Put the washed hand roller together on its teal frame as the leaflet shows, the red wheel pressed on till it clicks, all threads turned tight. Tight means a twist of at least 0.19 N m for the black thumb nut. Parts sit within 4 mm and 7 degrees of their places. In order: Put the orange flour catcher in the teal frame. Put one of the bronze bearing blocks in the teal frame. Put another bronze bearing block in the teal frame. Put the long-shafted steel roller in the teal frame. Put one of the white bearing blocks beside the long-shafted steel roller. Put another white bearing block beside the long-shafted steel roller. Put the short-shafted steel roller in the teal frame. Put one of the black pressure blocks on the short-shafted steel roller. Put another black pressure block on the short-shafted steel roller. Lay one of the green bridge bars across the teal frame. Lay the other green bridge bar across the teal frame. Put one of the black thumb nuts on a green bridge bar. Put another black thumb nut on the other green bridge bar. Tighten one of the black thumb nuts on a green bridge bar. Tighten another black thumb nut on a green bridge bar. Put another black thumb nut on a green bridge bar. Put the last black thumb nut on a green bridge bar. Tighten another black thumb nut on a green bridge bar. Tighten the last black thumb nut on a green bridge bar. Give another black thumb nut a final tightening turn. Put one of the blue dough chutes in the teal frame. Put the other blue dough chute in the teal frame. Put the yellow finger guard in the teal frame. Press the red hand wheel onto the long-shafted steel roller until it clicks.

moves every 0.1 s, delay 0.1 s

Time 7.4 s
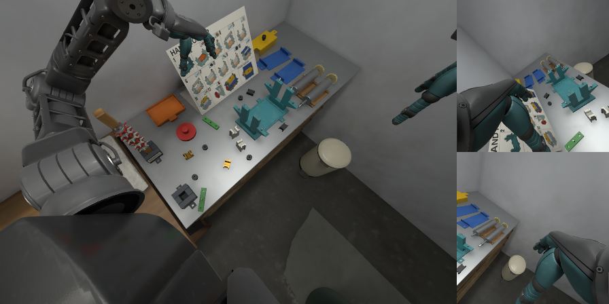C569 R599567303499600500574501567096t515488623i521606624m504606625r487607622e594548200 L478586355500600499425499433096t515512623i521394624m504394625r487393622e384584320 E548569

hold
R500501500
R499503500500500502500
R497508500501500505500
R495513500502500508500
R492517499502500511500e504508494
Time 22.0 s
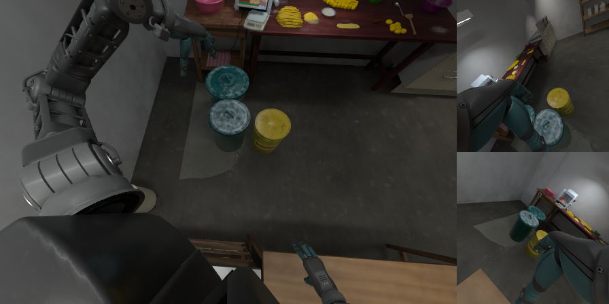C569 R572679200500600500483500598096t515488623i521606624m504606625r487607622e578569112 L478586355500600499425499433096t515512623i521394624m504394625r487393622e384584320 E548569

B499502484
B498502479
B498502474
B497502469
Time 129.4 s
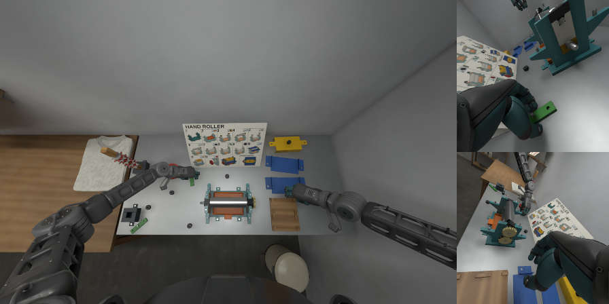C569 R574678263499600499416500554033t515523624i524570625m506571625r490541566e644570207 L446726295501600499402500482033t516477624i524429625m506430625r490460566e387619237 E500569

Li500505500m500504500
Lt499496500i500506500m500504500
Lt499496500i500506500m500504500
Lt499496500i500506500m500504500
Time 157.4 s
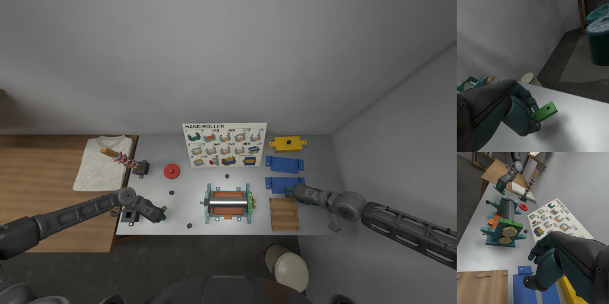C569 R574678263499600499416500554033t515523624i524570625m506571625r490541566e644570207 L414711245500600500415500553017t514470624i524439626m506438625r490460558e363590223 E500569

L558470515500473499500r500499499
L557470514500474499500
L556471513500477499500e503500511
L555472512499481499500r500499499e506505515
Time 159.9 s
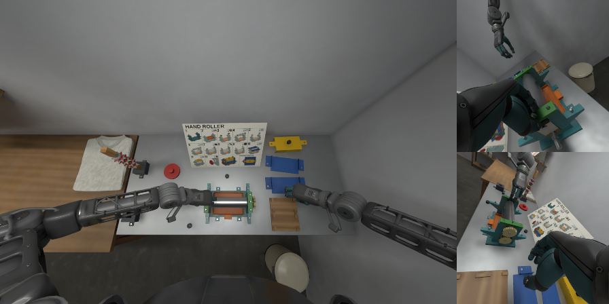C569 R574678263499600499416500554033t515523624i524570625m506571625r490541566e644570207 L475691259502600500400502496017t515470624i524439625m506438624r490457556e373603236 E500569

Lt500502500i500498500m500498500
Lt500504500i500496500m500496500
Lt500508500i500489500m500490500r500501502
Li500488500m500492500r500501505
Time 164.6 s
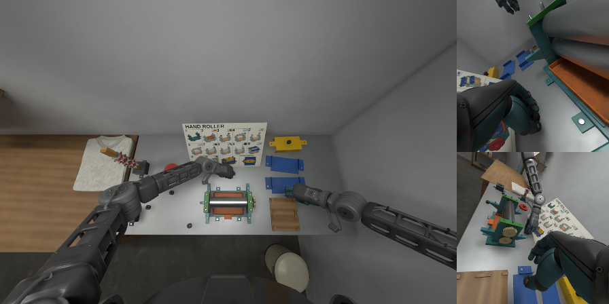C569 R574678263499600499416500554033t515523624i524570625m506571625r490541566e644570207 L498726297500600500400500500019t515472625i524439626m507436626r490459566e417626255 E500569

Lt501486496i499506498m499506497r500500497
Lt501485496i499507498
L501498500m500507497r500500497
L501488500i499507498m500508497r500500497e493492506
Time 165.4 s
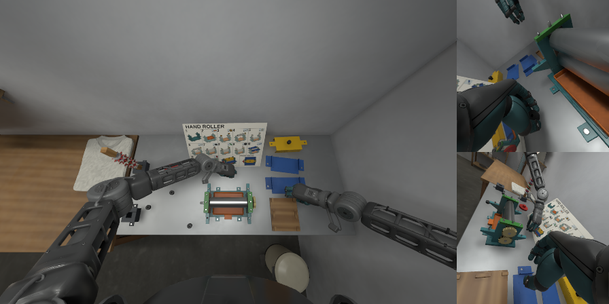C569 R574678263499600499416500554033t515523624i524570625m506571625r490541566e644570207 L501714296500600500400500500017t515470624i524440625m506436625r490459559e412621258 E500569

L530451476
L531455470
L532459465t500486496r500499498
L533463461
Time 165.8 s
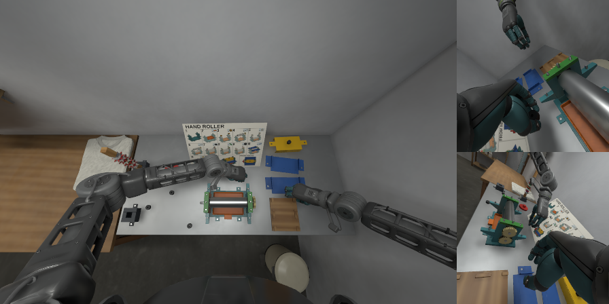C569 R574678263499600499416500554033t515523624i524570625m506571625r490541566e644570207 L513694286500600500400500500017t515470624i524440625m506436625r490458557e409615261 E500569

L532468459
L527477463
L520488471500499499500e510506499
L510500484e506505499
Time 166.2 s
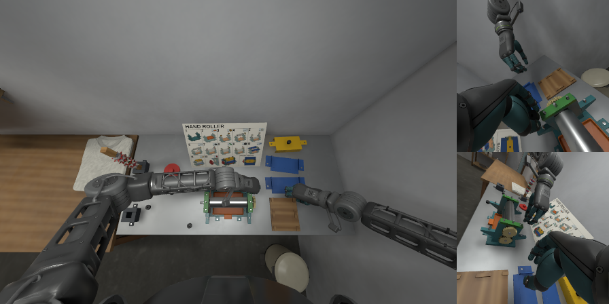C569 R574678263499600499416500554033t515523624i524570625m506571625r490541566e644570207 L525682270500600500400500500017t515470624i524440625m506436625r490458556e412617261 E500569

L503508494e503504498
L500508500e501503498
hold
hold
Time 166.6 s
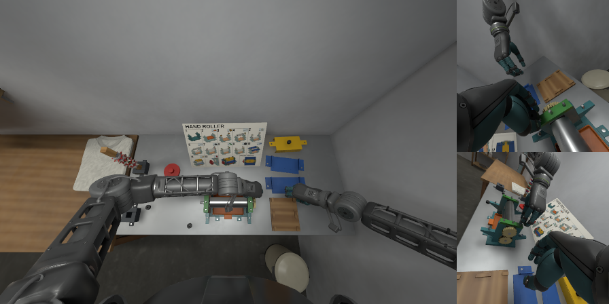C569 R574678263499600499416500554033t515523624i524570625m506571625r490541566e644570207 L527684267501600500400501499017t515470624i524440625m506436625r490458556e414619261 E500569

hold
L500504499499500501500
L500507498
L500509498
L500508499
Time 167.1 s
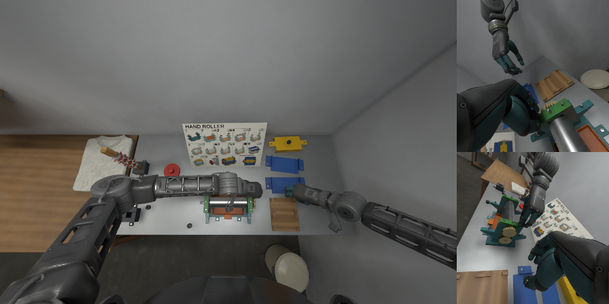C569 R574678263499600499416500554033t515523624i524570625m506571625r490541566e644570207 L527686267500600499400500499017t515470624i524440625m506436625r490458556e415619261 E500569

L500505499
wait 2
Lt501493498i499503499m500504499
Lt501500500i500500501m500501500
Lt500502500i500498500m500498500
Lt500504500i500496500m500496500
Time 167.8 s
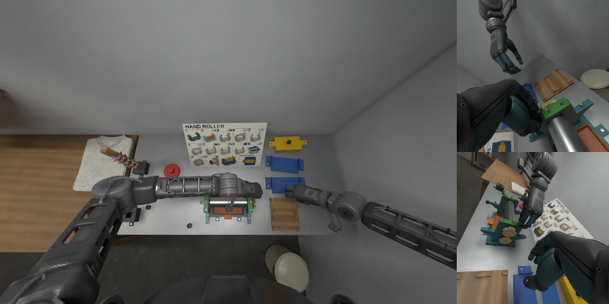C569 R574678263499600499416500554033t515523624i524570625m506571625r490541566e644570207 L527687267500600499400500499018t515471624i524440626m506435625r490458556e415620260 E500569

Lt500509500i500488499m500491500r500501503
Lt500507500i500488499m500491500r500501505
Li500493500m500496500r500502507
Lt501501500m500501500r500501506
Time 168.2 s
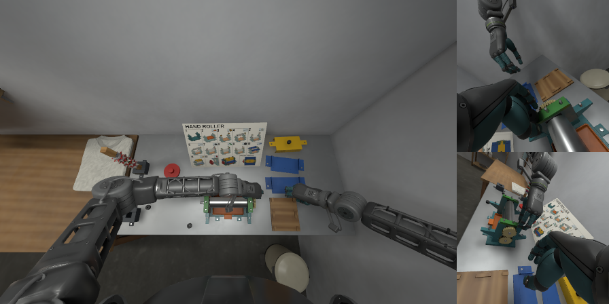C569 R574678263499600499416500554033t515523624i524570625m506571625r490541566e644570207 L527688267500600499400500499035t514478624i524429625m506427625r490459558e415620260 E500569

Lr500501505
hold
hold
L500499501r500500501
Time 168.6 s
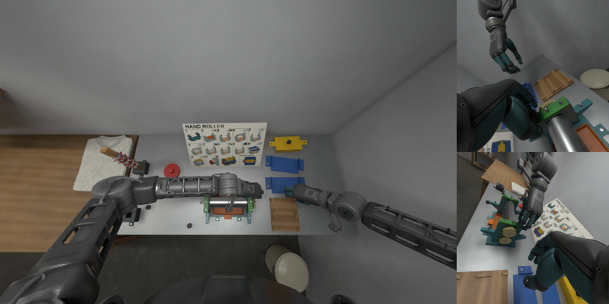C569 R574678263499600499416500554033t515523624i524570625m506571625r490541566e644570207 L527687267500600499400500499036t515479624i524427626m506428625r490460565e415620260 E500569

L500493501
L500482500
L495479493500499500500
L485486481500495500500
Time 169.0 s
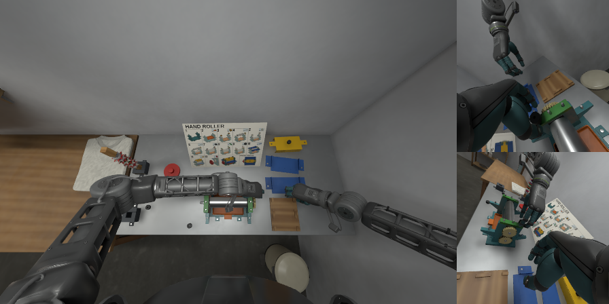C569 R574678263499600499416500554033t515523624i524570625m506571625r490541566e644570207 L527683267500600499400500499036t515479624i524428626m506428625r490460566e414619261 E500569

L472496468500487500500
L460503459500477500500
L453506457500470500500
L450509459500466500500
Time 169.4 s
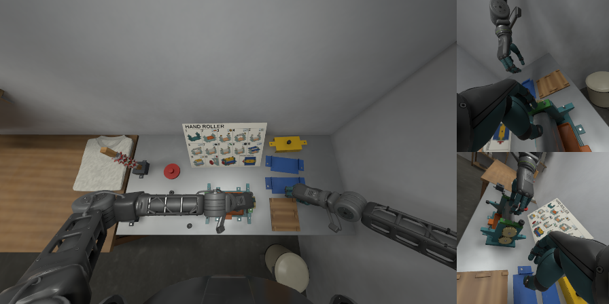C569 R574678263499600499416500554033t515523624i524570625m506571625r490541566e644570207 L514681253500600499403500476036t515479624i524428626m506428625r490460566e402623249 E500569

L448512464500466501500
L446516467501466501500e464492435
L445519471501466500500
L445522475501466500500
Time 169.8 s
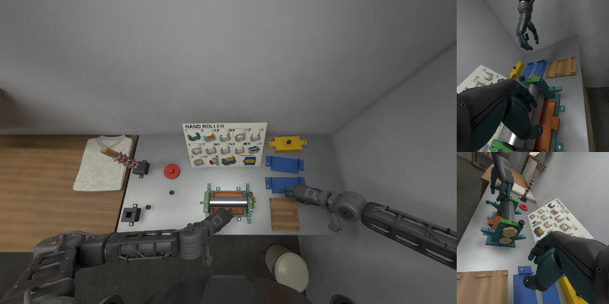C569 R574678263499600499416500554033t515523624i524570625m506571625r490541566e644570207 L492686238500600499426499433036t515479624i524428626m506428625r490460566e385624220 E500569

L444525479500466500500
L444528484501466501500e484481469
L445530489501467501500e490486479
L448532495501468500500
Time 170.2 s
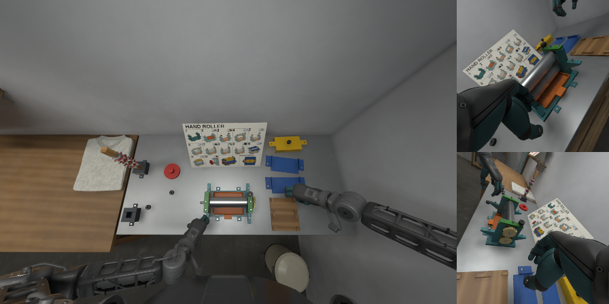C569 R574678263499600499416500554033t515523624i524570625m506571625r490541566e644570207 L466699229500600500472500404036t515479624i524428626m506428625r490460566e374614200 E500569

L453532500500473500500
L462530504500482500500
L475525505500491500500
L489519503
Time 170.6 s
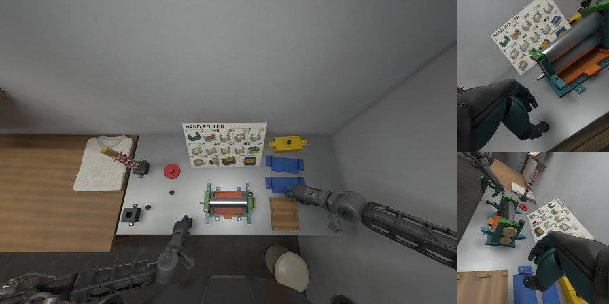C569 R574678263499600499416500554033t515523624i524570625m506571625r490541566e644570207 L450710230500600500499500400036t515479624i524428626m506428625r490460566e373612197 E500569

L498512501
hold
L500501500
hold
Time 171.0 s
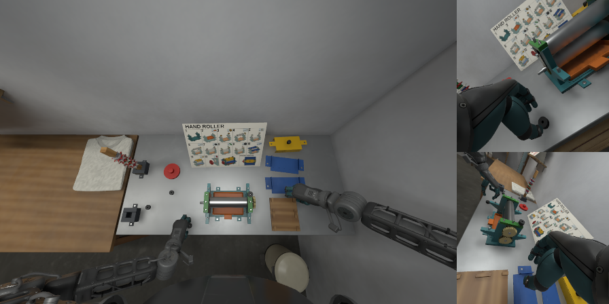C569 R574678263499600499416500554033t515523624i524570625m506571625r490541566e644570207 L449714230500600500500500400036t515479624i524428626m506428625r490460566e374614197 E500569

hold
hold
L500514500
L500527500
L501529500
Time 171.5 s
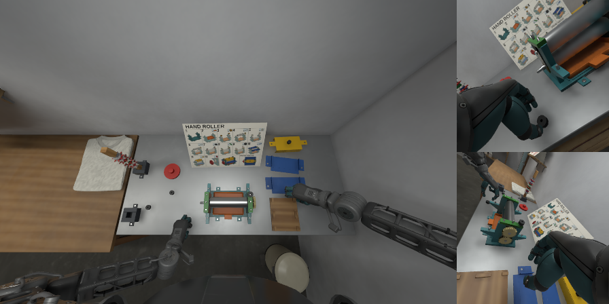C569 R574678263499600499416500554033t515523624i524570625m506571625r490541566e644570207 L449720230500600500500500400036t515479624i524428626m506428625r490460566e376616197 E500569

L500521500
L499512500
Le501502504
hold
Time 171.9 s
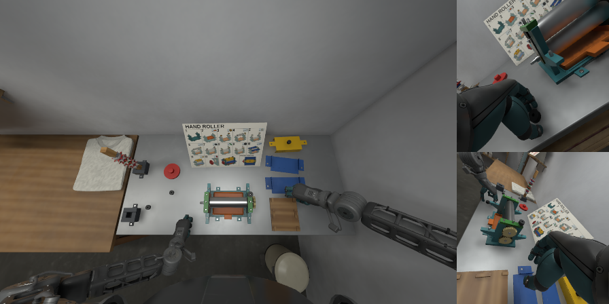C569 R574678263499600499416500554033t515523624i524570625m506571625r490541566e644570207 L449726230500600500500500400036t515479624i524428626m506428625r490460566e379619196 E500569

hold
Lt500495500i499506500m500505500
Rt500504500i500498500m500498500r500500499
Rt500499500i500501500m500501500r500499500 Lt500495500i500506500m500505500
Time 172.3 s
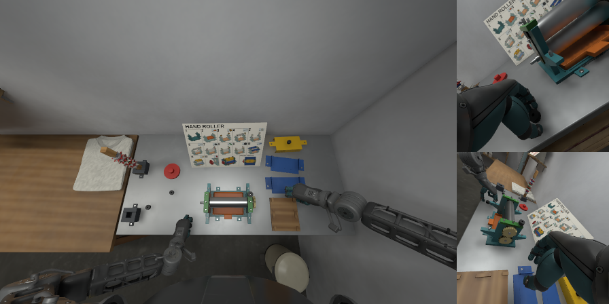C569 R574678263499600499416500554033t515523624i524570625m506571625r490541566e644570207 L449725230500600500500500400031t515477624i524431626m506431626r490460566e379619197 E500569

Rt500499500i500501500m500499500 Lt500496500i500506500m500505500
Ri500501500 Lt500496500i500506500m500505500
Rm500499500 Lt500496500i500506500m500505500
Rr500501500 Lt500501500i500502500m500505500
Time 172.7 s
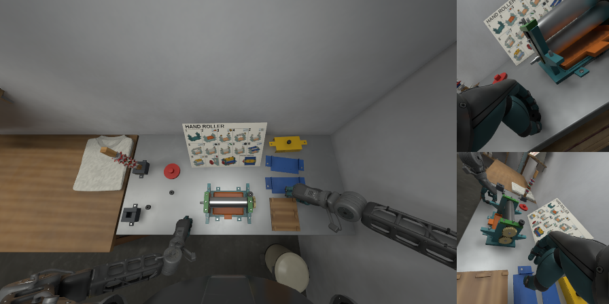C569 R574678263499600499416500554032t515523624i524571625m506570625r490540566e644570207 L449725230500600500500500400020t515473625i524437626m506437626r490460566e379619197 E500569

Li500501499m500506500
Lt500495499i499504499m500501499
Lt501488497i499507498m500502498r500499498
R500498500500499500500 L500498500m500501498r500500497
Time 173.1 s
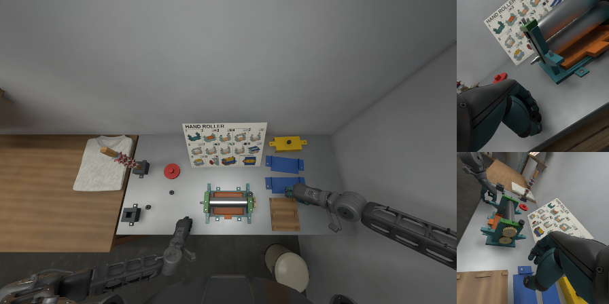C569 R574678263499600499416500554032t515523624i524571625m506570625r490541566e644570207 L449725230500600500500500400019t515474625i524439626m506440626r490460566e379619197 E500569

R500489500500495500500 L500486500500499500500t501488497m500503498r500500497
R500480500500489500500 L501471503500497500500i499507498m500504498r500500497
R500476500500480500500 L503457512500490500500r500500497
R498476500500472500500 L507448523500482500500t502488498i499508498r500500497
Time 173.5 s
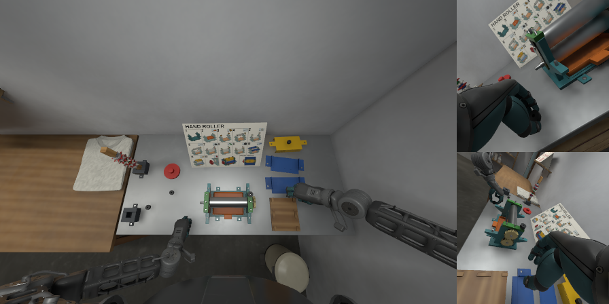C569 R574671263499600499408500540032t515523624i524571625m506570625r490541566e644568204 L449715232500600500507500400018t515472624i524439626m506439625r490460561e376615197 E500569

R494478500500468500500 L515446533500477500500t502487497r500500497e506507505
R489481500500466500500 L521450539500476500500t502486496i498509497m500505498r500499497
R484487500500466500500 L527455544500477500500t502485496i498510497m500506498
R479493500500466500500 L531459545500479501500r500499498
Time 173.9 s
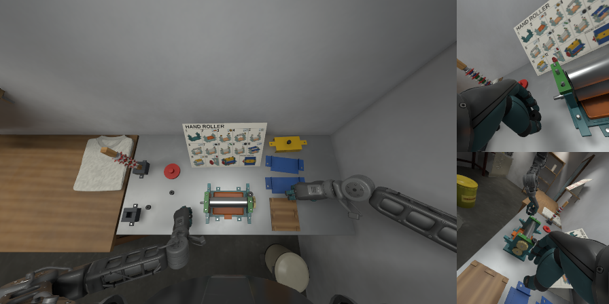C569 R571664263499600499400499499032t515523624i524571625m506570625r490541566e644569208 L456696245500600500535500406017t515472624i524439626m506439625r490459558e378619198 E500569

R477497500500466500500 L536463545500486501500r500499498
R477499501500466500500 L538469542e545533527
R476500502499466500500e485508551 L532481533e536522526
R476501501499466500500e481507552 L523493523e526514518
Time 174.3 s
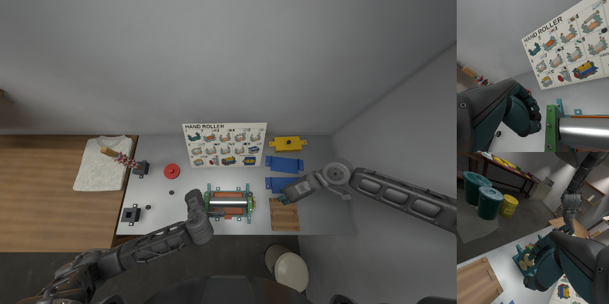C569 R562663263500600499412499452032t515523624i524571625m506570625r490541566e642573225 L470682263500600500550500413017t515472624i525439626m507439625r490458556e396634206 E500569

R477501501500467500500e478507550 L512505511e514507508
R477502500500467500500e475507547 L504511503
R476501501500466500500 L500509500
R477501502500466500500
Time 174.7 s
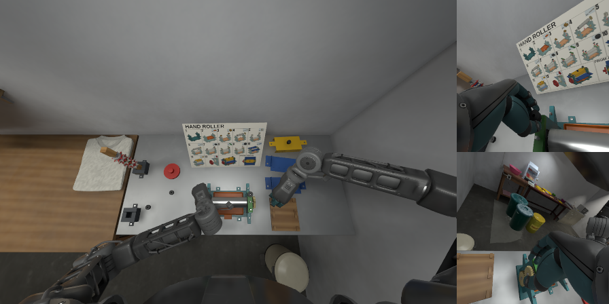C569 R551663264500600498451499413032t515523624i524571625m506570625r490541566e630577251 L475684267499600500550500413017t515472624i525439626m507439625r490458556e403638210 E500569

R477502502500466500500
R477502502500467500500 Lt503485496i497510496m499505498r500499500
R477502503500467500500e459504537
R478502503500466500500e459503533
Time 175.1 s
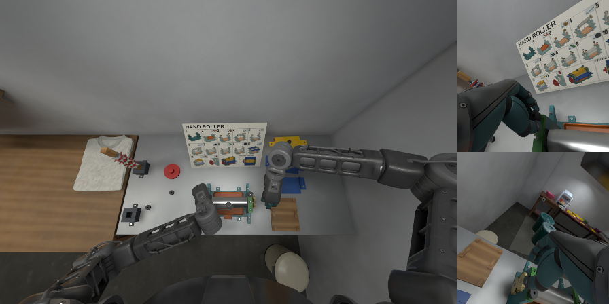C569 R542664264500600498492498400032t515523624i524571625m506570625r490541566e618579263 L475684267499600500550500413017t515472624i524439626m506440625r490457556e403638210 E500569

R479503503500466500500e459502529
R479504502500467500500e457504525
R479505503500467500500e457503522
R480508504500466500500e458504518
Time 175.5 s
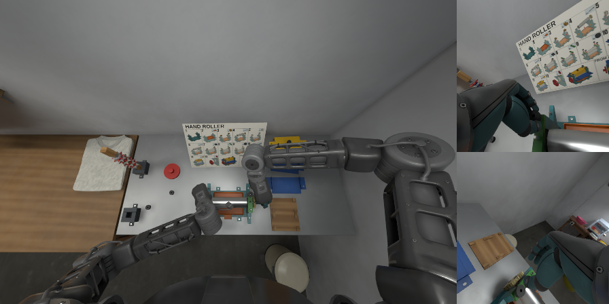C569 R534665266501600498540498408032t515523624i524571625m506570625r490541566e601580276 L475684267499600500550500413017t515472624i523439626m506440625r490457556e403638210 E500569

R485513504501466500500e461504514
R490518503501467500500e466505510
R495523502500469500500e471506507
R498525501500473500500
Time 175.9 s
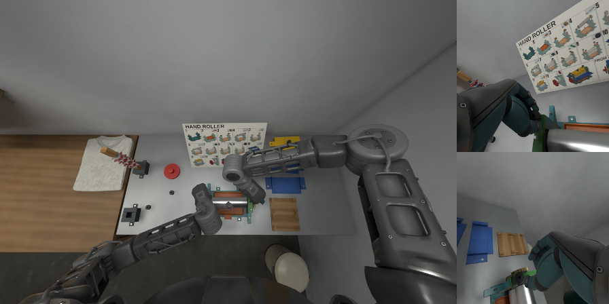C569 R528671267501600499579499438032t515523624i524571625m506570625r490541566e584582282 L475684267499600500550500413017t515472624i523439626m506440625r490457556e403638210 E500569

R500524501500483500500
R501520500501492500500
R501512500
R500504500
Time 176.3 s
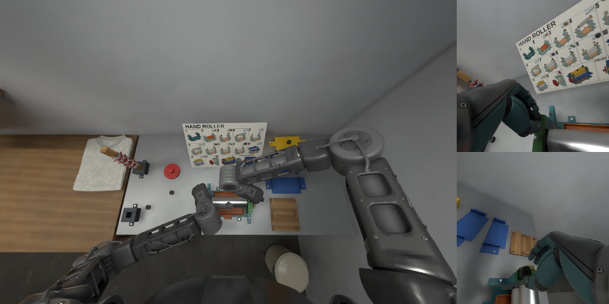C569 R528681268502600500590498457032t515523624i524571625m506570625r490541566e577586283 L475684267499600500550500413017t515472624i523439626m506440625r490457556e403638210 E500569

R499500500500500500500
hold
hold
hold
R500506500 L499503500501500498500t501485496m500504499
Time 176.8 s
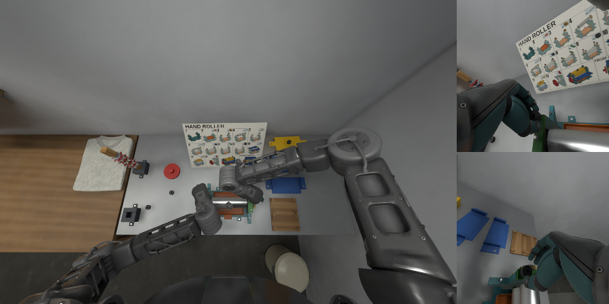C569 R528681268502600500590498457032t515523624i524571625m506570625r490541566e577586283 L475684267499600500550500413017t515472624i523439626m506440625r490457556e403638210 E500569

R500511500 L498505501501500496500
R499512500 L497508500
R500509500 L499508500
R501505500 L500506500
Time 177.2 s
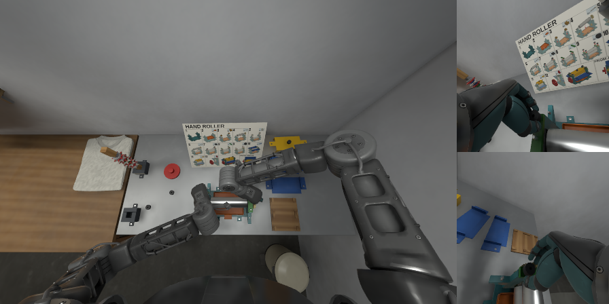C569 R527685268501600500590499457032t515523624i524571625m506570625r490541566e576588282 L474686267503600501550499413017t514472624i523439626m506439626r490457556e401637209 E500569

hold
hold
hold
R500501500t500504500i500496500m500496500 L500500500500500502500t503482495i499512496m500505498
R500502500 L501500500499500503500t504475491i498515494m500508496
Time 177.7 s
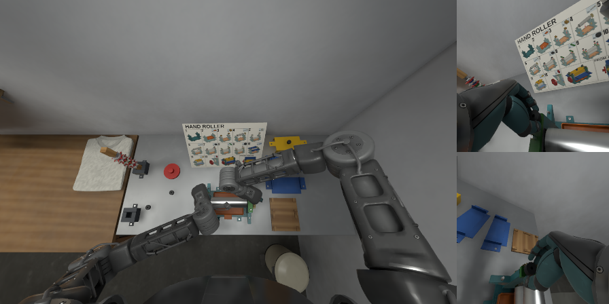C569 R528686268501600500590499457032t515523624i524570625m506570625r490541566e575589282 L474687268503600501550499413017t514472624i523439626m506440625r490457556e402637209 E500569

Rt500504500i500495500m500496500 L501500501499500503500t504474491i497516494m500509496
R500501500t500504500i500495500m500496500 Lt504473491
Ri500495500m500496500 Li497517494
R501501500500502500500t500499500i500495500m500496500 L500500501500502500500
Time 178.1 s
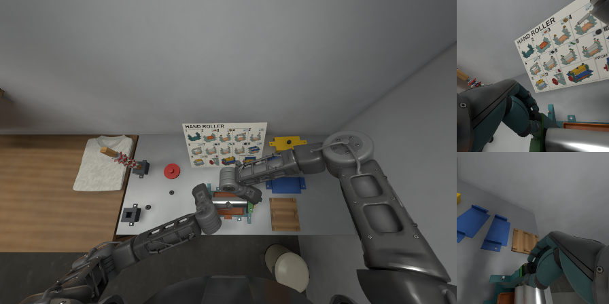C569 R528686268501600500590499457023t515527624i524565625m506565625r490541566e575590282 L475687268499600500550500413016t514471624i524439625m506440625r490457556e403638210 E500569

R501500500500512500500i499500500m500498500 L500500501500512500500
R501500500500525500500t501510498i499497499m500497499r500500499 L501500501500525500500
R500500500500540500500t502521494i499493497m499494497r500500497e523507492 L501500501500540500500e458472515
R500500500500550500500t503527491i499488496m499490495 L501500501500551499500
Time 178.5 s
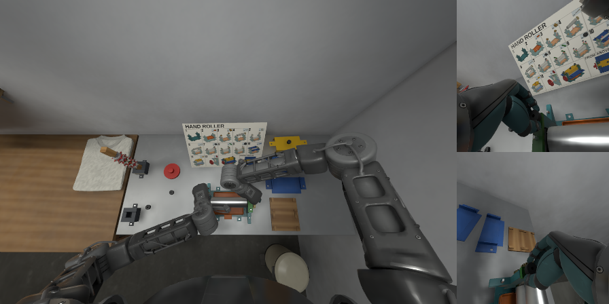C569 R528686268502600500581499442020t515527624i523562625m506563625r490541566e578591281 L475687268499600500534500406016t514471624i525440626m506440625r490457556e398635211 E500569

R500500500500555500500t503525491r500500497e536507486 L501500501500556499500
R501500499500555501500t503521493i498490497r500500497 L501500500500556500500
R501500499500554501500t503523492m500489495r500500497e544503479 L501501499500556500500
R501500498500553501500t503521493m500490496r500500497 L501501499499555499500
